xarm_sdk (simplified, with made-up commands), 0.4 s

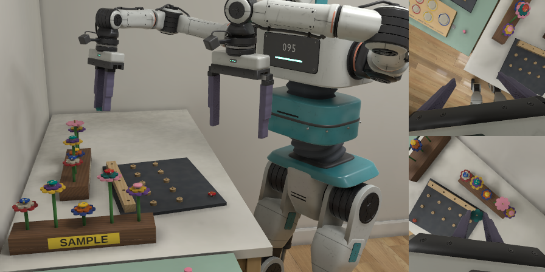R 521 -403 228, 15 2 -99, 7 -100 -1, 36. L 460 138 281, 0 0 -100, 17 -99 0, 128. Camera 1198 937 602, -60 -74 -30, -78 62 1
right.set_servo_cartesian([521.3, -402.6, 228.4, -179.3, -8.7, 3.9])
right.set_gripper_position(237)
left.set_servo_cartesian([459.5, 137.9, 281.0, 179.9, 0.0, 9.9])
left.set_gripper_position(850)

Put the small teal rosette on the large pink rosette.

right.set_servo_cartesian([563.4, -480.5, 260.5, -179.9, -8.8, 2.7])
right.set_gripper_position(172)
left.set_servo_cartesian([459.8, 137.8, 281.1, 179.9, 0.0, 9.9])
